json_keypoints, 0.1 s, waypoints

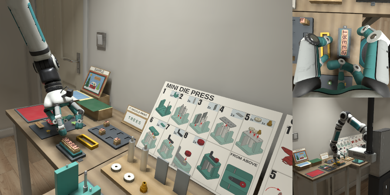R 547 -67 76, 5 -49 -87, -61 67 -42, 66, tips 0 -49 146, 70 -23 146, -12 -17 98, -31 43 150, -46 -15 146. Base. Camera 249 -661 425, 74 60 -30, 65 -75 11
{"arm": {"points": [541.2, -7.9, 179.9, 573.8, -96.2, 93.8, 520.9, -38.3, 57.7], "thumb": [0.0, -49.0, 146.2], "index": [69.7, -22.7, 146.5], "middle": [-12.5, -16.6, 98.2], "ring": [-31.5, 43.5, 150.0], "little": [-46.2, -14.9, 146.2]}, "base": [0.0, 0.0, 0.000]}

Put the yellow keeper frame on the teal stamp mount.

{"arm": {"points": [548.8, -38.4, 189.9, 596.0, -105.4, 90.0, 533.5, -38.8, 61.6], "thumb": [0.0, -48.9, 146.2], "index": [69.6, -22.3, 147.2], "middle": [-12.8, -16.8, 93.1], "ring": [-40.5, 55.5, 148.0], "little": [-46.3, -15.0, 146.1]}, "base": [0.0, 0.1, 0.000]}
